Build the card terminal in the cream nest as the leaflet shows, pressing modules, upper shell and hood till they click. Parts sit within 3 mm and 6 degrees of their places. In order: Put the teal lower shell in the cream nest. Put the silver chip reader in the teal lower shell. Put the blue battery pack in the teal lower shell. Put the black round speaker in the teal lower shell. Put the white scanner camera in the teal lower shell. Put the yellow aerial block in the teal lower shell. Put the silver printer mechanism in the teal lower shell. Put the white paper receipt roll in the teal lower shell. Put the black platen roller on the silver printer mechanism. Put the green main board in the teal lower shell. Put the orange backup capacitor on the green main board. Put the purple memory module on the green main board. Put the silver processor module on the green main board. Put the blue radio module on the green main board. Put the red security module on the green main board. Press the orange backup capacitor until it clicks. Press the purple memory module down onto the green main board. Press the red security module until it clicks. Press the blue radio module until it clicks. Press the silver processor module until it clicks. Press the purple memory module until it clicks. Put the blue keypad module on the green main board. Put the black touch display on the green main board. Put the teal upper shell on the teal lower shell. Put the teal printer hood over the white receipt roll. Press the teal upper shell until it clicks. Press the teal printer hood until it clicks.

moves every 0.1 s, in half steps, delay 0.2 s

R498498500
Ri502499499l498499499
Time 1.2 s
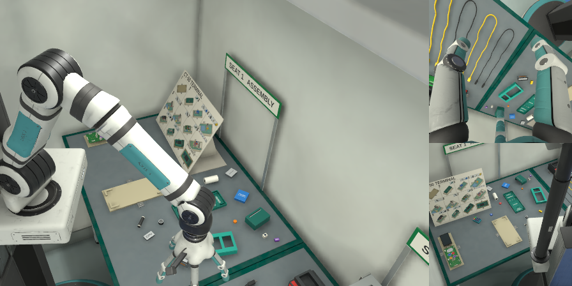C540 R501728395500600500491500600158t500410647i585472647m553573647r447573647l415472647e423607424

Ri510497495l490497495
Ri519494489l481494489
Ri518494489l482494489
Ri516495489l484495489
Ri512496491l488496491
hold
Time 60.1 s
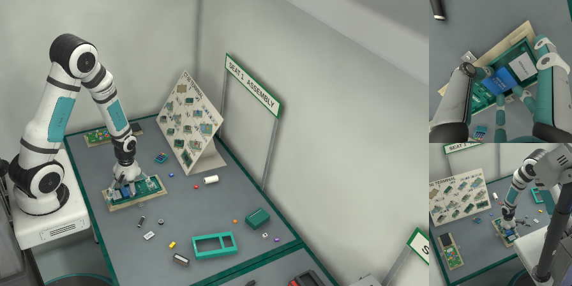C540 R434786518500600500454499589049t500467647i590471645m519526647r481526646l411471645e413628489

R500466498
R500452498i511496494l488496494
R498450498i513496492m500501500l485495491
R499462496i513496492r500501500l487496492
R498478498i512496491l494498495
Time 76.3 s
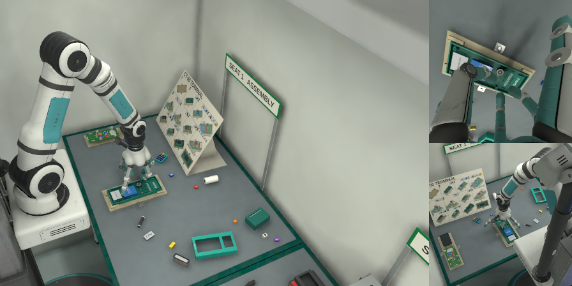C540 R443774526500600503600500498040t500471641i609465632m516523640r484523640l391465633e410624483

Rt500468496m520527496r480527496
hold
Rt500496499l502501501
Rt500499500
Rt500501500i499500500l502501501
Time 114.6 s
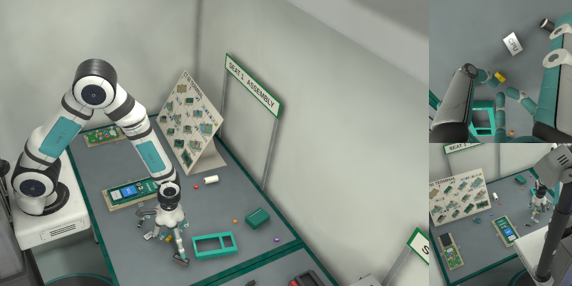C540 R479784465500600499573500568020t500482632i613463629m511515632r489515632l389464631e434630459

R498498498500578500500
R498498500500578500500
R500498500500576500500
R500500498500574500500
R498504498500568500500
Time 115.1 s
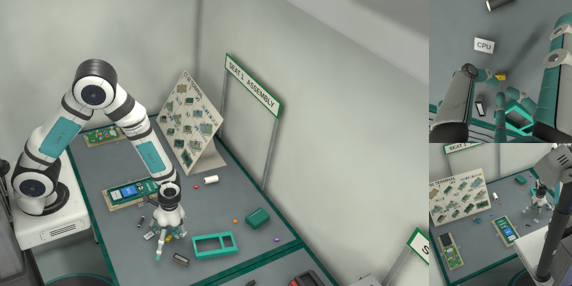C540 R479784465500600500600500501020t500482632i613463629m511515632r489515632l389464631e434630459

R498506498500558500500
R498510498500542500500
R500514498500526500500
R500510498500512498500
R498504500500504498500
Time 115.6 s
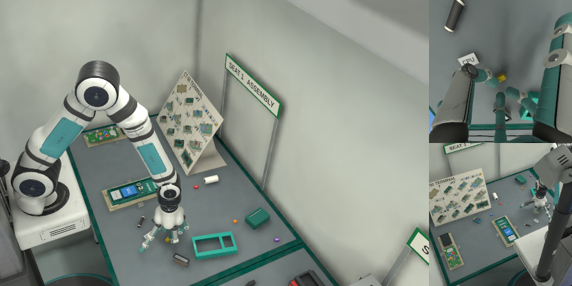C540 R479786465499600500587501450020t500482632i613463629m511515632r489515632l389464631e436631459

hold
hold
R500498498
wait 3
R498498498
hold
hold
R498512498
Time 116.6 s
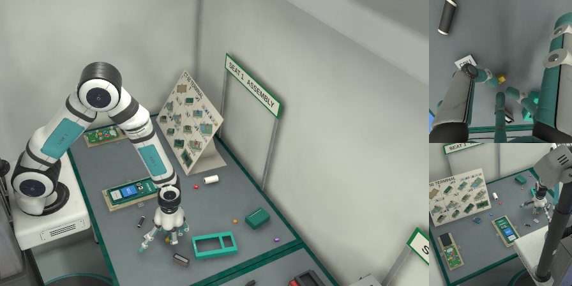C540 R480787465500600500585500447020t500482632i613463629m511515632r489515632l389464631e437632459

R499526496
R499524496500502500500
R498514498
hold
R498500500
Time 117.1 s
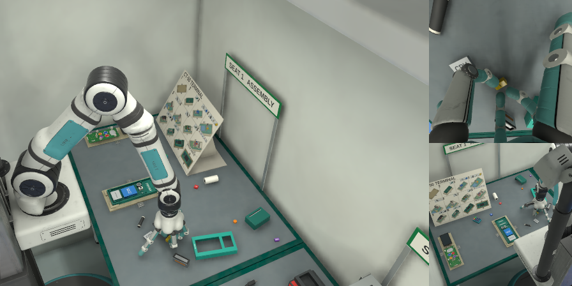C540 R479792465500600500584500446020t500482632i613463629m511515632r489515632l389464631e441635459

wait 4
Rt500503500m498497500r502497500l499500499
Rt500505500m497496500r503496500
hold
Rt500505500m497496500r503496500
Rt500503500m497496500r503496500
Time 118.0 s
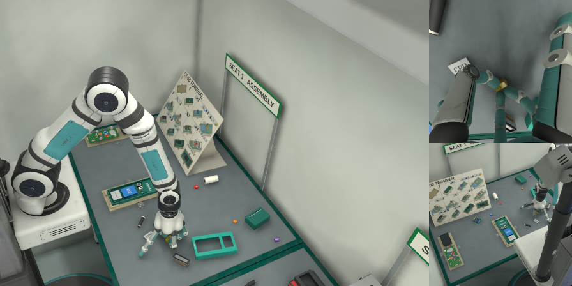C540 R479792465500600500584500446015t500484632i613463629m509513633r491513633l389464631e441635459

Rt500501499i499500501m499499499r501499499
Rt500502498i497501503m499498497r501498497l501500500
Ri495502505l502501502
Ri494502505l502501502
Rm500498498r500498498l501500501
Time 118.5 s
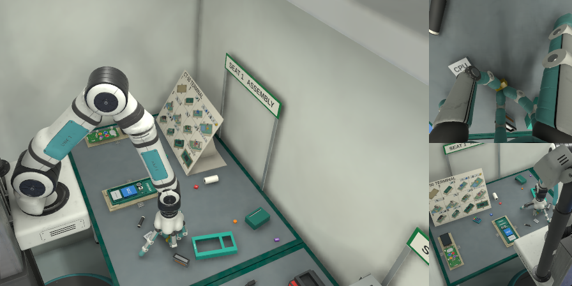C540 R479792465500600500584500446011t500487633i612464630m507511633r493511633l392465633e441635459

hold
R498500498i496501503l501500501
Ri495502504
hold
hold
hold
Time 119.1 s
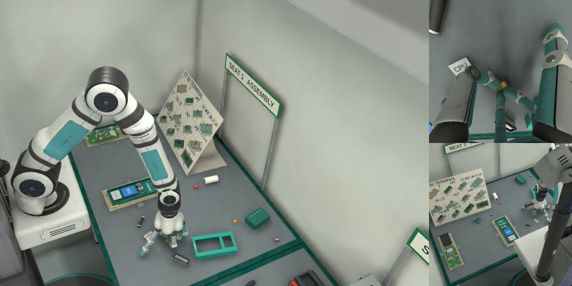C540 R479792465500600500584500446011t500487632i603467637m508511632r492511632l394465635e441635459

hold
R498498500
R498494500
R500488498
R498478502500494500500
R491468511500482500500
R485466524500466500500
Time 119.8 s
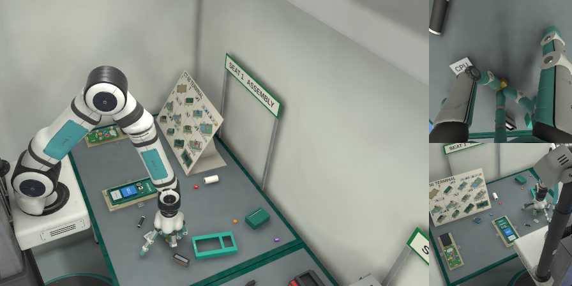C540 R479791465500600500584500446011t500487633i601467639m508511632r492511632l394465635e440634459

R479472536500448500500
R472482543500438500500
R470488546502434500500
R470492546502434500500t500502498i499500500m501498500r500498500
R472494547500434500500
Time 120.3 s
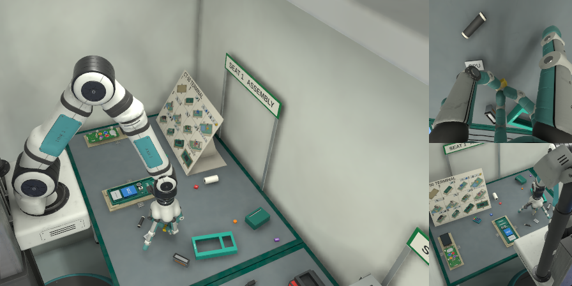C540 R476784471500600500597500475011t500487633i601468639m508511632r492511632l394465635e432629462

R472494547500432500500
R472494547500432502500
R472494547500434502500
R472494547502434500500
R470494546502432500500
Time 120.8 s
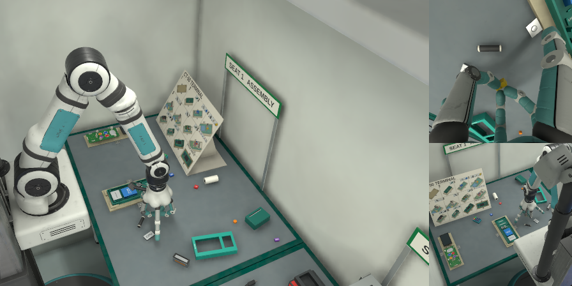C540 R467782486500600499589500545011t500487632i600468639m508511633r492511633l394465635e427627469

R470494544502432500500
R472494545502434500500
R472492547500434500500
R472492547500434500500
R472494545502434500500
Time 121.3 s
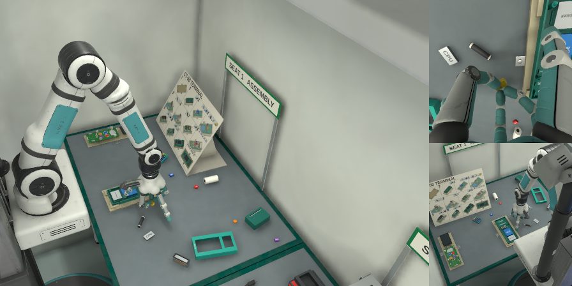C540 R459781499500600500544500590011t500487632i600468639m508511633r492511633l394465635e422626475

R472496545502434500500
R472496545502434500500
R475500539500440500500
R480504532500450500500
R485508524502464502500
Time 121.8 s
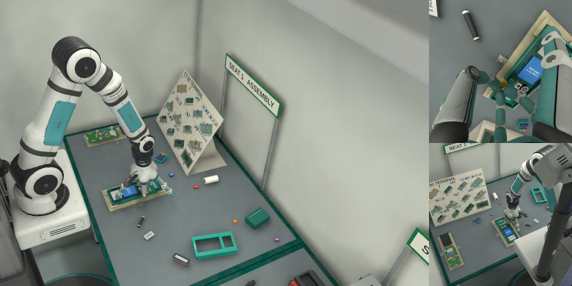C540 R452780511500600500488500599011t500487632i600468639m508511633r492511633l394465635e417626481

R490510515502478502500
R493510505500490500500
Ri499500501m499498499
R500500498502500500500
R500498498
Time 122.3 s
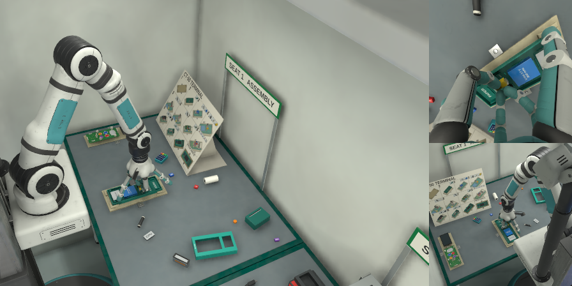C540 R447782518500600500453500588011t500487632i600468639m508511633r492511633l394465635e417628486

hold
hold
R500500498500496500500
R500502498502494500500
R500504498502496500500
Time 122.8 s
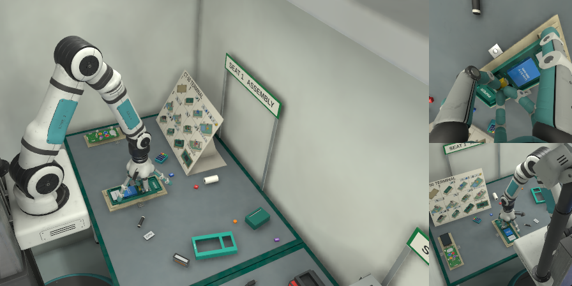C540 R447783518500600500453500588011t500487632i599468640m508511633r492511633l394465635e417628486

R500504498500496500500
hold
R498502498
R498508498
R498512498
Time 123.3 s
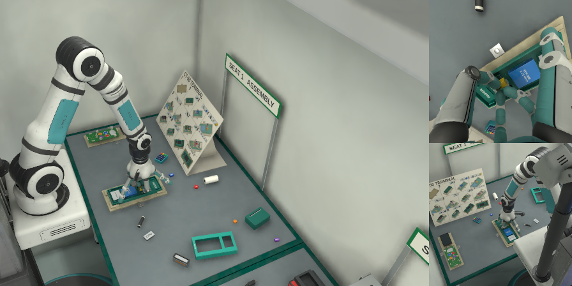C540 R448784519499600501450499586011t500487632i599468640m508511633r492511633l394465635e418629486

R500514498
R500514498
R499510496
R499506496
hold
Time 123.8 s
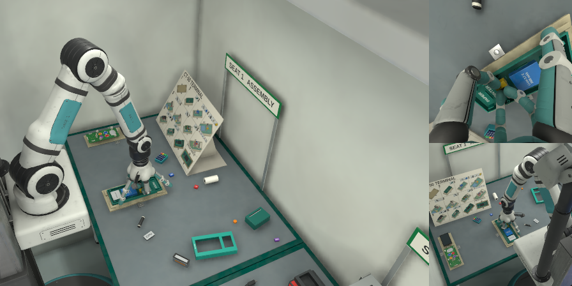C540 R448787519499600501450499586011t500487632i599468640m508511633r492511633l394465635e420631489

hold
hold
Rt500501499m499499499r500499499
Rt500501500m500499500r500499500
Rt500499500m500501500r500501500
Rm501501500r499501500
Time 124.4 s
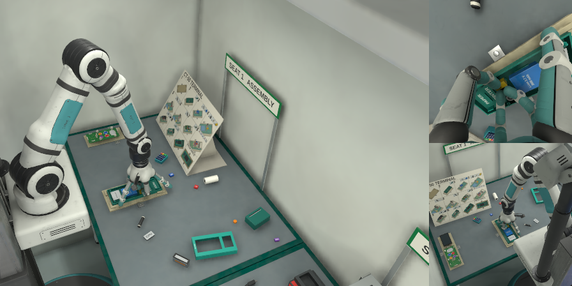C540 R447788519499600501450499586011t500487632i599468640m508511633r492511633l394465635e421632489

Rt500498500m501502500r499502500
Rt500497500i506498496m502502500r498503500l497499497
Ri509497493r498502500l495499496
Ri510497492l495498495
Ri508497493l496499496
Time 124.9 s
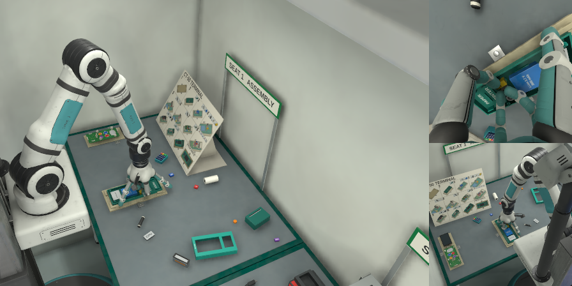C540 R447788519499600501450499586015t500485632i601467639m509513633r491513633l394465635e421632489

hold
R498492498i503499497l498499498
R498486498
R500474498i501500499l499500499
R500462498
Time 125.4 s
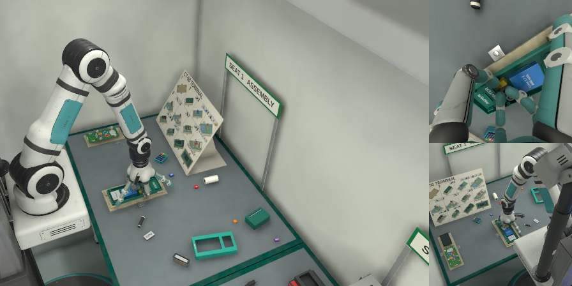C540 R447788519499600501450499586018t500483632i612464630m510513633r490514633l388464630e420631489

R500454498
R498454498
R498460498
R500472498
R500484498
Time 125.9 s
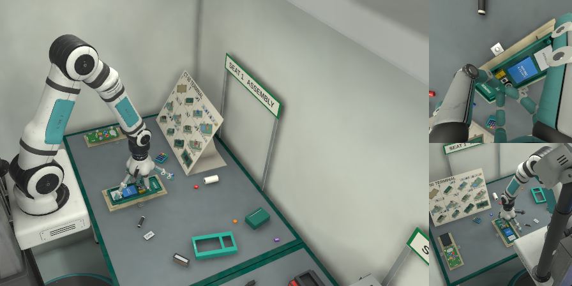C540 R447778519500600501450499586018t500483632i612463629m510513633r490514633l387464629e414626482

hold
hold
hold
Rt500497503m502503502r498502502
Rt500481513m511515512r489515512
Rt500457518m526537518r474536518
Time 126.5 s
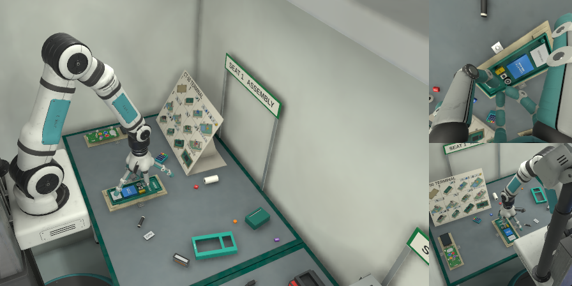C540 R447774519499600501450499586018t500483632i612463629m510513633r490514633l387464629e412624480

Rt500441512m536551512r464551512
Rt500447502m529541503r471541503
Rt500467496m520527496r480527496
Rt500486496m509512496
hold
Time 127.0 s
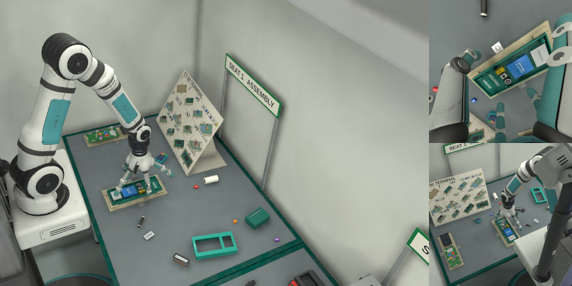C540 R447774519499600501450499586134t500424650i612463629m544561651r456560651l387464629e412624480

hold
R506498487500504500500t500506500m499498499r502498499
R514498472500510500500t500510500m496495500r504495499
R524500453500518500500t500512500m495493500r506493500
R535500436500524498500t500510500m494492500r506492500
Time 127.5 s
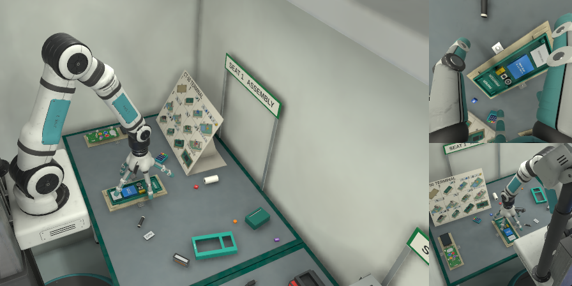C540 R448774518499600501450499587158t500410647i612463629m552572647r447572647l387464629e412624480

R542500425500526498500t500507500m494491500r506492500
R545502419500528500500t500505500m494491500r506491500
R545502419500530500500t500504500m494491500r506491500
R543500421498528500500t500505500m494491500r506491500
R542500423498528500500t500506500m494491500r506491500
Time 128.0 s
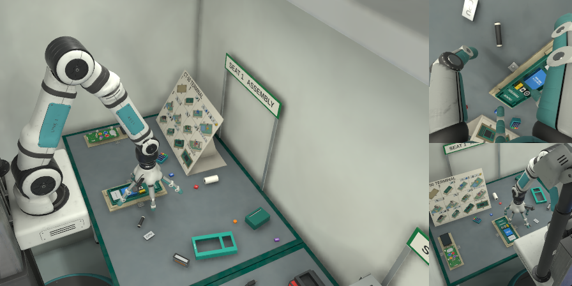C540 R458775501500600501471499596130t500427647i612463629m543559647r457559647l387464629e417623472

R542502425498528500500t500507500m493491500r507491500
R540502427498526500500t500508500m493491500r507491500
R540500427500526498500t500508500m493491500r507491500
R540500429500526498500t500508500m493491500r507491500
R537500432498524500500t500508500m493491500r507491500
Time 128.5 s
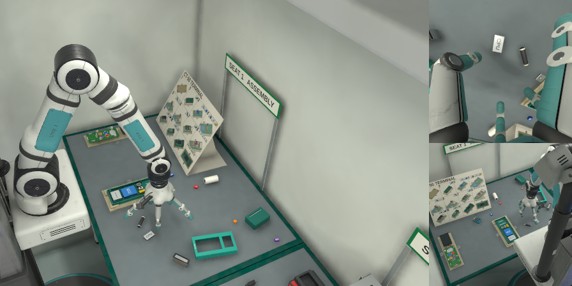C540 R470775480499600501497499600102t500436647i612463629m533546647r467546647l387464629e423624464

R535502436498524500500t500508500m493490500r507490500
R535502436498524500500t500509500m493490500r507490500
R534502440498522500500t500510500m493490500r507490500
R530502443498520500500t500511499m493490499r507490499
R527502447500518500500t500511499m496495499r504495499
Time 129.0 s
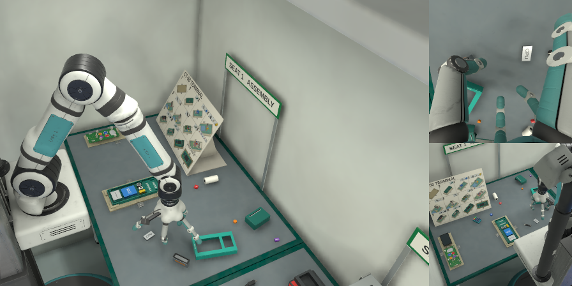C540 R481776462500600501521499598071t500449647i612463629m523532647r477532647l387464629e428626456

R527504451500518500500t500511500m496495500r504495500
R521504460498514498500t500511500
R516504468498512498500t500511500m498497500r502497500
R514506474500510500500t500510496i498501502m494491496r506491496l501500502
R511506479500508500500t500501500i501500500m500499500r500499500l500499500
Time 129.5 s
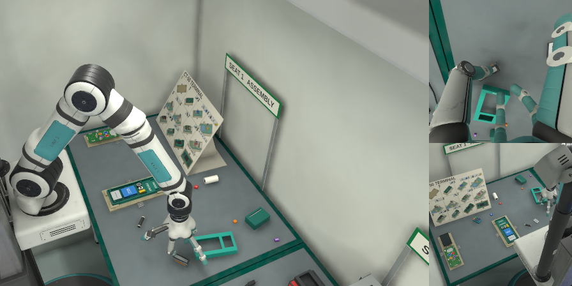C540 R489777448500600501537500593044t500466647i612463629m516523647r484523647l387464629e433629450

R506506485t500501501l499500500
R503504492t500505498i499500501m497497498r503497498l501501501
R501504496500502500500t500518491i494502505m490487492r510487492l505502505
R501502496t500500501i500499500m501502501r499502501l500500499
R501502496t500494504i502499498
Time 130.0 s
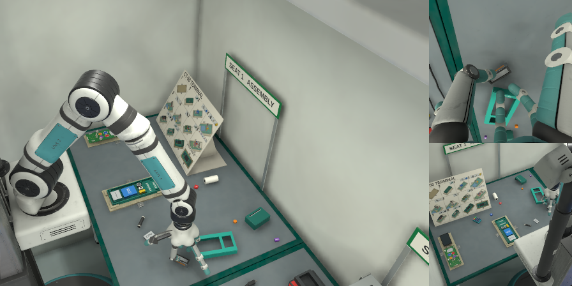C540 R492779443500600501543500590033t500474646i613464629m514519646r486519646l387463629e436631447

R501502496l496499496
Rl498499498
Ri502500498
hold
Rl496499496
